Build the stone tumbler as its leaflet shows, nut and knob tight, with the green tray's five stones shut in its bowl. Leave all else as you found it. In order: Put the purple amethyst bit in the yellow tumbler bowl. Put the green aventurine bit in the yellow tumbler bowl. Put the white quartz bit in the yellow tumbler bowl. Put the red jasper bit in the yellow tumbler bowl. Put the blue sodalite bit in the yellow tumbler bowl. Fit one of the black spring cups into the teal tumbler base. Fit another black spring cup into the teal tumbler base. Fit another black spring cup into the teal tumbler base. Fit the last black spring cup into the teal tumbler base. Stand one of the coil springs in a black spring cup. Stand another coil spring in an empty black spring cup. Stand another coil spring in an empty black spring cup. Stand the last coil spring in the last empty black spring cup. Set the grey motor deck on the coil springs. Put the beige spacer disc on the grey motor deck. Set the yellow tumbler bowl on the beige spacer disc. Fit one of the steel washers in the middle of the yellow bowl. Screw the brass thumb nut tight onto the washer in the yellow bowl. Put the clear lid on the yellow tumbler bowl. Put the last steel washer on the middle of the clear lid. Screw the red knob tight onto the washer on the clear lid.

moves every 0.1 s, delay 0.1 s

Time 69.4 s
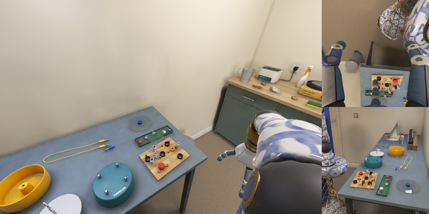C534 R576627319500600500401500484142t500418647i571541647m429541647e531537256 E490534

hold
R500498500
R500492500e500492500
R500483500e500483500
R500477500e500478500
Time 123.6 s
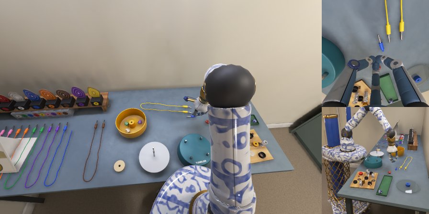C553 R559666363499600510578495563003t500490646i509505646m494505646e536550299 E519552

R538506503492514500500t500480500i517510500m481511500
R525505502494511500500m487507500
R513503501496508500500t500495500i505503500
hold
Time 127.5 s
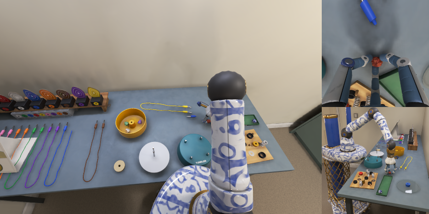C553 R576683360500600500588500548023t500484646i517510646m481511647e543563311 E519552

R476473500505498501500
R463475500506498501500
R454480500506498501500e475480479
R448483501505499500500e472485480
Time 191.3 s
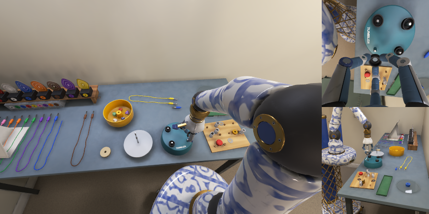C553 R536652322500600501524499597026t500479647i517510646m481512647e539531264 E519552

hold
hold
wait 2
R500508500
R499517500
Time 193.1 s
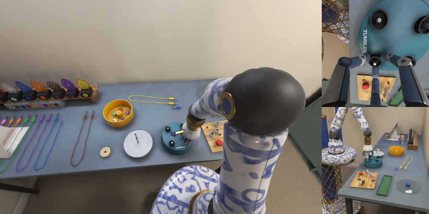C553 R536669322500600500524500597031t500477647i519511646m479513648e535537278 E519552

Rt500495499i505503500m496502499
Ri505503500
Rt500498500
hold
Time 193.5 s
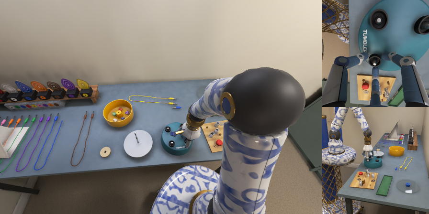C553 R536669322500600500524500597041t500472646i524514646m475515647e535537278 E519552

hold
R500491500
R502482501
R509478503
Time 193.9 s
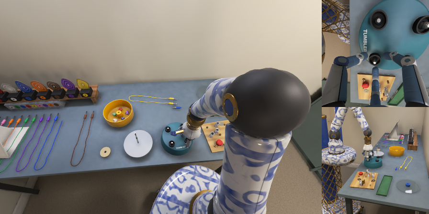C553 R536665322500600501524499597042t500471647i525515646m475515647e536535275 E519552

R518480507t500503500i498499500m502498500
R531486513t500502499m502499499
R541493517t500506498i494496498m507496498
R547499519t500502500i498498500m503499500
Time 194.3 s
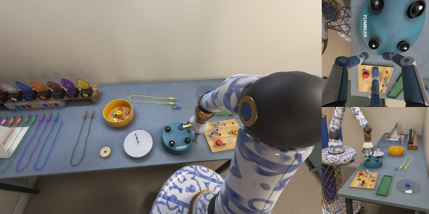C553 R548659327500600500524500597037t500474646i523513646m477513646e540534274 E519552

R548501519t500503499i497498499m503498499e509508520
R547502518t500499501i501500501m499500501
R546503518t500501500i498499500m502499500
R546505518t500504499i494497498m506497498
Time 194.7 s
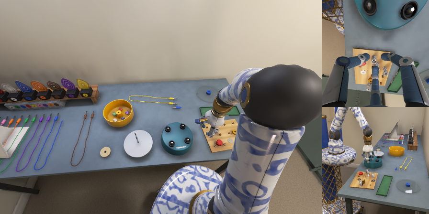C553 R568660335499600500524500597033t500476646i521512646m479512646e545538283 E519552

R542507517t500499501i500501501m499500501
R531507513t500498501i502501501m498501501
R519506508t500497501
R509504503
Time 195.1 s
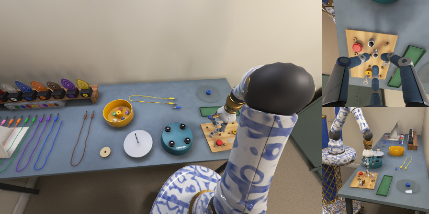C553 R582663340500600500524500597033t500475647i521512646m479512646e551543290 E519552

R503502501
hold
hold
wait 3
R501510501
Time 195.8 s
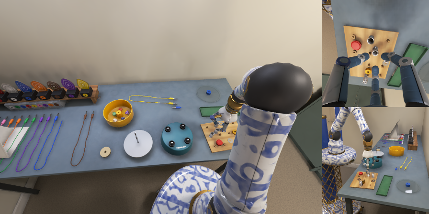C553 R582663340500600500524500597034t500475647i521512646m479512647e551543290 E519552

R501521501
R501527501
R500526500
R500521500
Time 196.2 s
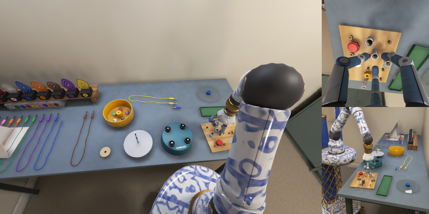C553 R583672340500600500524500597034t500475647i521512646m479512647e553548296 E519552

R500515500
R500507500
hold
hold
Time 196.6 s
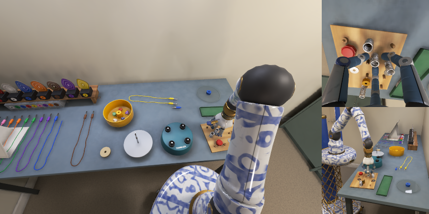C553 R583677340500600500524500597034t500475647i521512646m479512647e554550299 E519552

Rt500503500i498499500m502499500
Rt500505500i496498500m504498500
Rt500505500
Rt500505500i496498500m504498500
Rt500505500i496498500m504497500
